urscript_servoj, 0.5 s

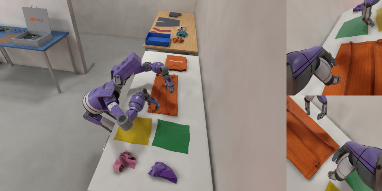R joints 139 58 -78 135 -104 85 -116, 468 -130 899, 0 0 -100, 97 24 0, 35, tips 15 22 124, 21 72 125, 4 72 125, -12 73 122. L joints 127 44 -66 97 88 -74 5, 594 103 914, 4 -1 -100, -66 75 -3, 35, tips 15 -22 124, 21 -71 126, 4 -72 125, -13 -72 122. Torso joints 221. Base. Camera 514 -1187 1956, -10 75 -66, 99 14 2
servoj([2.4323, 1.0056, -1.3587, 2.3482, -1.8200, 1.4760, -2.0232]) # right
rq_move(163) # right
set_thumb([0.015, 0.022, 0.124]) # right
set_index([0.021, 0.072, 0.125]) # right
set_middle([0.004, 0.072, 0.125]) # right
set_ring([-0.012, 0.073, 0.122]) # right
servoj([2.2189, 0.7668, -1.1598, 1.7008, 1.5278, -1.2908, 0.0816]) # left
rq_move(162) # left
set_thumb([0.015, -0.022, 0.124]) # left
set_index([0.021, -0.071, 0.126]) # left
set_middle([0.004, -0.072, 0.125]) # left
set_ring([-0.013, -0.072, 0.122]) # left
set_torso([0.221])
set_base([0.000, 0.000, 0.0000])

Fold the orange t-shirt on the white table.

servoj([2.3898, 0.9860, -1.3680, 2.3679, -1.8184, 1.3730, -2.1367]) # right
set_ring([-0.012, 0.073, 0.121]) # right
servoj([2.2317, 0.4446, -1.1841, 1.3751, 1.5510, -1.2964, -0.1246]) # left
set_ring([-0.012, -0.072, 0.121]) # left
